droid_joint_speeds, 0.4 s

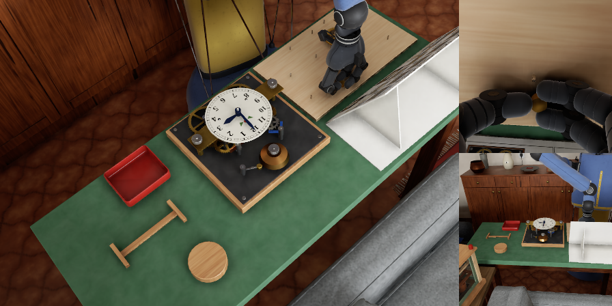R joints 118 12 -121 113 -57 16 80, 654 46 834, 0 0 -100, -29 96 0, 3, tips 0 -15 159, 15 10 160, -15 11 160. Torso joints 551. Camera 1396 -490 1929, -52 13 -84, 39 91 -10

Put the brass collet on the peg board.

[0.00, 0.00, 0.00, 0.00, 0.00, 0.00, 0.00, 0.94, 0.000, -0.015, 0.002, 0.000, 0.014, 0.003, 0.000, 0.017, 0.002, 0.000]
